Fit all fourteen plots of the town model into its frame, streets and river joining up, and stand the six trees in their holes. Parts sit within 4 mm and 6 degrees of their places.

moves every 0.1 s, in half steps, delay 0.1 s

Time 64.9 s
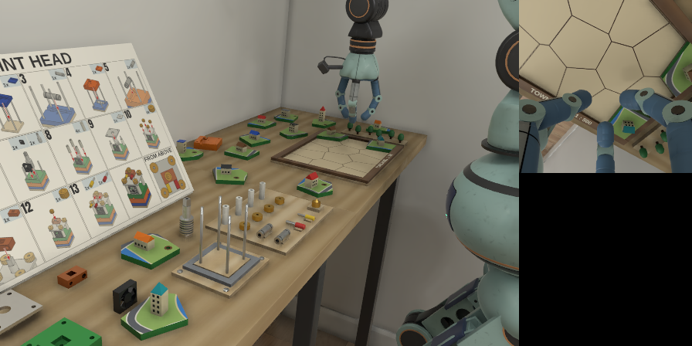C521 R559568532504600504523496597032t500476646i521512647m479512647e596436496

R430500452497432500500
R431500453496432501500
R432498452496430501500
R434498454496432501500
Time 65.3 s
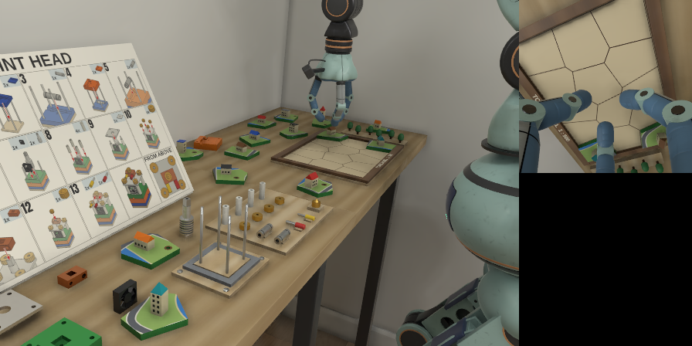C521 R543568522503600503471498596032t500476646i521512647m479512647e590438494

R432500455496432501500
R431500453496430501500
R431498453497430500500
R431498453497432500500
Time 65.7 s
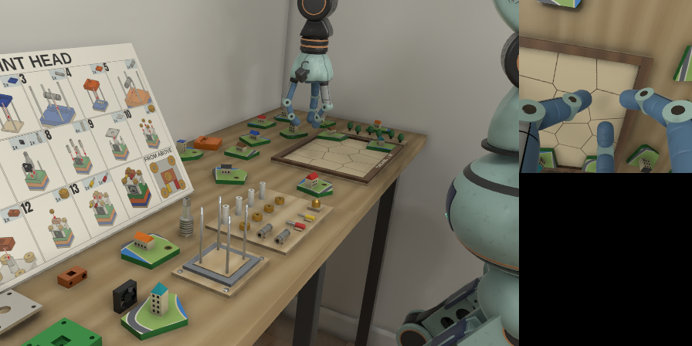C521 R528568512502600502426500567032t500476646i521512647m479512647e583441491

R434500454496434501500
R430500452497434503500
R427498451498438501500
R424498448498440501500
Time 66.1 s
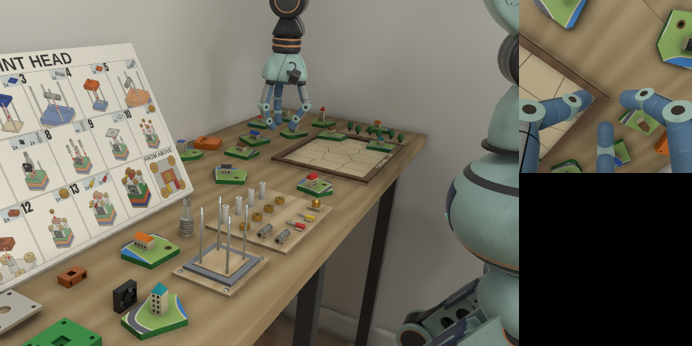C521 R512567501501600501403501524032t500476646i521512647m479512647e574446488

R423498447498442501500
R423498447498446501500
R428500450498456501500
R444500460498470501500
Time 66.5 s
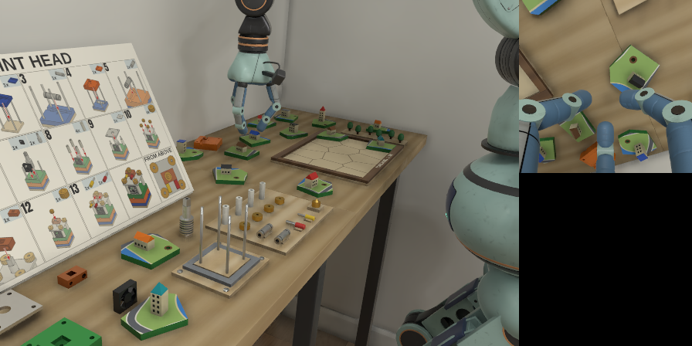C521 R497567491501600501401501487032t500476646i521512647m479512647e567451485

R460500473498480501500
R480498488
R495500497498498501500
hold
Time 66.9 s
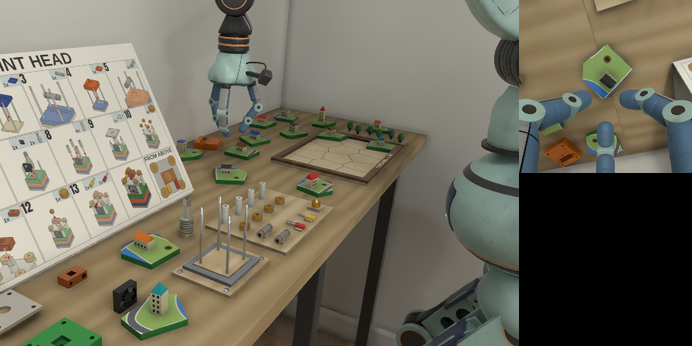C521 R490567486500600500403500475032t500476646i521512647m479512647e562456482

hold
hold
R500512500500488500500
R498524501500472500500
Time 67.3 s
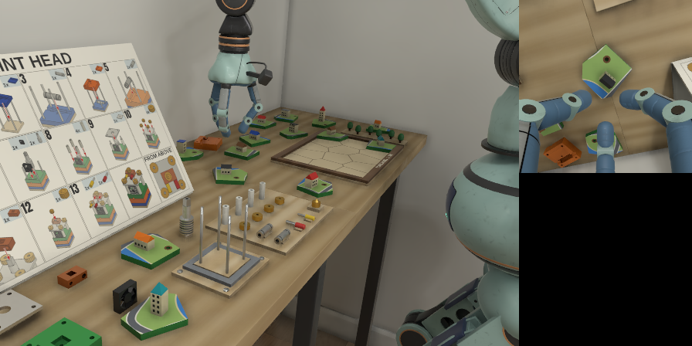C521 R490568486500600500404500471032t500476646i521512647m479512647e561456482

R496534501500452500500
R493542501501436502500
R493546501501426502500
R496546501500426500500
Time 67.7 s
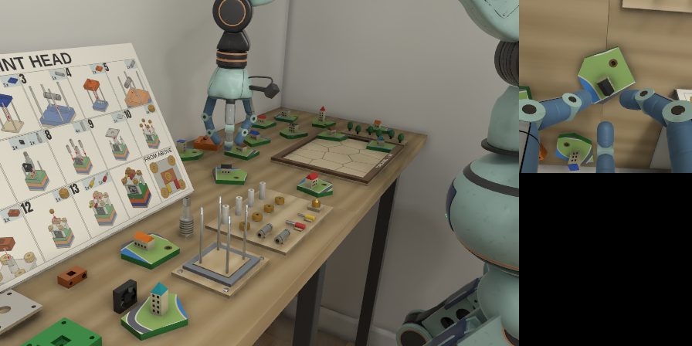C521 R489577486500600500426500432032t500476646i521512647m479512647e557461483

R497546500500438500500
R497544500500458500500
R498538501500476500500
R498530501
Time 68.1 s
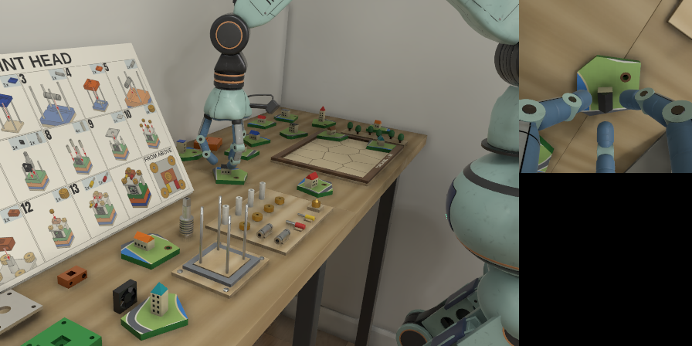C521 R488585486500600500453500412032t500476646i521512647m479512647e554465483

R500516500
hold
hold
Rt500505500i495497500m505497500
R500500500
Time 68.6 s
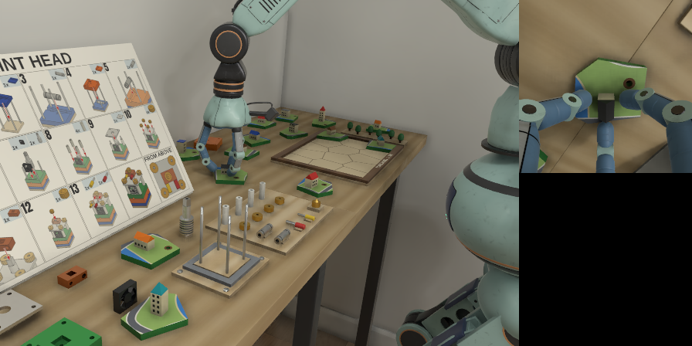C521 R488588486500600500454500411030t500477646i520512647m480512647e552467483

Rt500505500i495497500
Rt500505500i495497500m505497500
Rt500505500i495497500m505497500
Rt500505500i495497500m505497500
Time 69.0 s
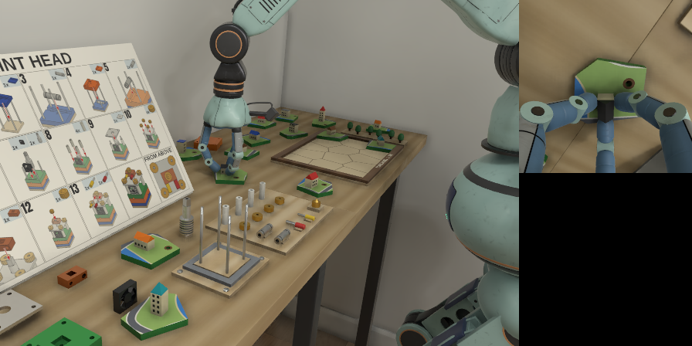C521 R488588486500600500454500411018t500483647i515509647m485508647e552467483

Rt500501500i498498499m502499499
Rt500504498i494496496m505497497
Rt500507496i490493494m509495495
Rt500508496i489493494m510494495
R500496500m509495495
R500478500
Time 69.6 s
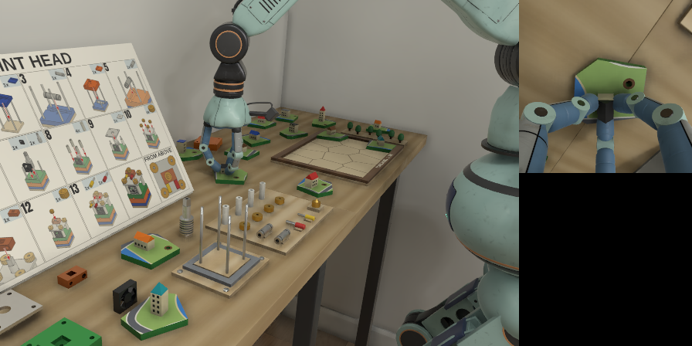C521 R488588486500600500454500411014t500484647i513508647m487507646e553467483

R501454502500502500500
R507430505500516500500
R516418510500532500500
R536434528500548500500
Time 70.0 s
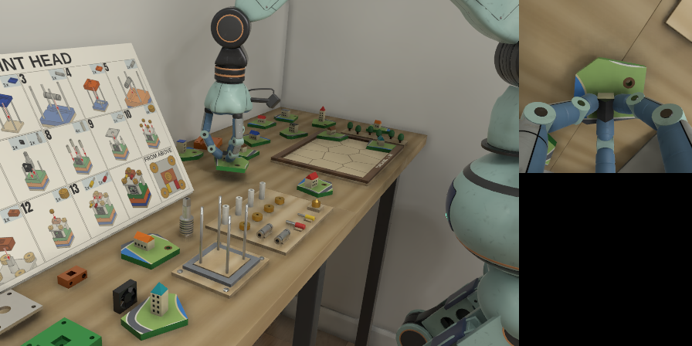C521 R489577487499600500447500415014t500484647i513509647m488506646e559459483

R555458545500562500500t500508496i491492494
R564482553499568498500m507497497
R564496553499570498500
R562500550500572500500
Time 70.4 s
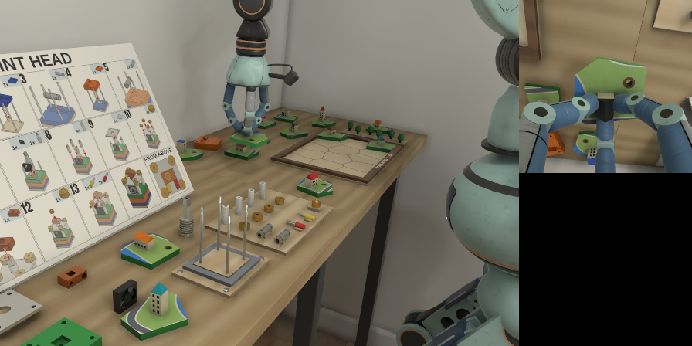C521 R501569497499600500414499449013t500484646i513508647m488507646e569450488

R559500547500574500500
R556500547502574499500
R556500547500576497500
R554500544500576500500i492491495m506496497
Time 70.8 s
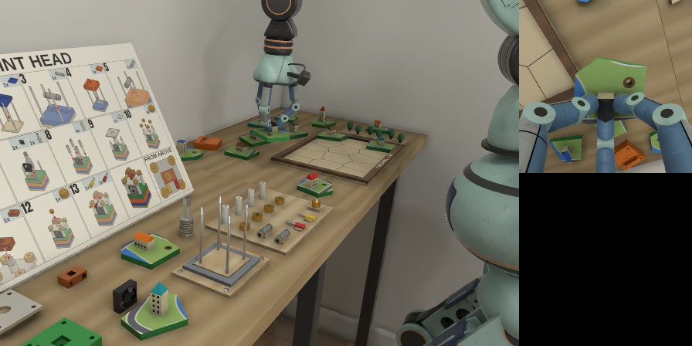C521 R514569507499600500400499504013t500485646i513508647m488507646e576446491

R555500545500578500500
R554500544500578500500
R554500544499578498500
R554500544500578500500
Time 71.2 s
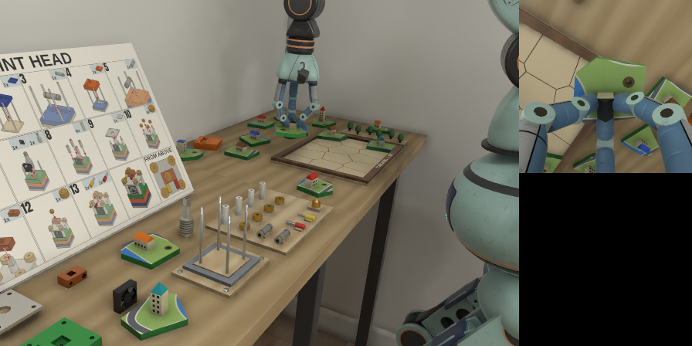C521 R527569517499600500420499559013t500484646i513508647m488506646e583442495

R554500544502578499500
R554500544500578500500
R554500544500576500500
R554500544499576498500
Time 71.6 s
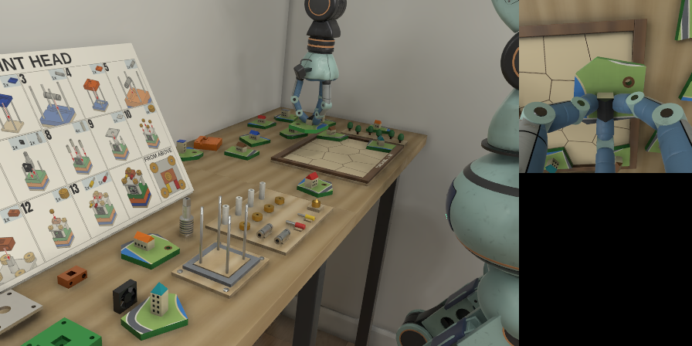C521 R539569527498600500467499594013t500484646i513508647m488506646e588440497

R555500545499576498500
R556500547500574500500
R561500549502576499500
R562500550502574499500
